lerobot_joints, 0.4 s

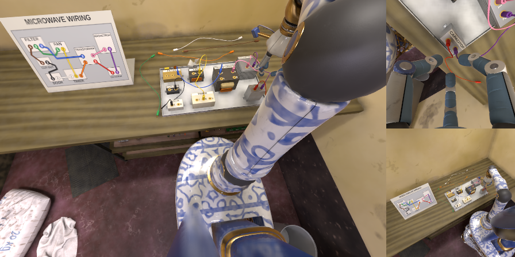R joints -1 3 -30 105 0 71 40, 390 -184 1036, 1 -4 -100, 36 -93 4, 29, tips 0 -23 147, 20 11 146, -20 11 146. Torso joints 455. Base. Head -7 66. Camera -1 144 1456, 41 -5 -91, -12 -99 0
{"j1.pos": -0.9, "j2.pos": 3.3, "j3.pos": -30.3, "j4.pos": 104.5, "j5.pos": 0.0, "j6.pos": 71.4, "j7.pos": 39.9, "grip.pos": 21, "thumb_x.pos": 0.0, "thumb_y.pos": -22.5, "thumb_z.pos": 146.8, "index_x.pos": 20.0, "index_y.pos": 11.0, "index_z.pos": 146.3, "middle_x.pos": -19.8, "middle_y.pos": 11.3, "middle_z.pos": 146.4, "t1.pos": 454.9, "forward.pos": 0.0, "left.pos": 0.0, "turn_left.pos": 0.0, "pan.pos": -6.9, "tilt.pos": 65.9}

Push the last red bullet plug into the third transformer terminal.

{"j1.pos": 3.3, "j2.pos": 7.3, "j3.pos": -34.8, "j4.pos": 100.9, "j5.pos": 3.5, "j6.pos": 72.3, "j7.pos": 57.3, "grip.pos": 21, "thumb_x.pos": 0.0, "thumb_y.pos": -22.4, "thumb_z.pos": 146.8, "index_x.pos": 19.9, "index_y.pos": 10.9, "index_z.pos": 146.3, "middle_x.pos": -20.0, "middle_y.pos": 11.3, "middle_z.pos": 146.3, "t1.pos": 454.9, "forward.pos": 0.1, "left.pos": 0.0, "turn_left.pos": 0.0, "pan.pos": -6.9, "tilt.pos": 65.8}
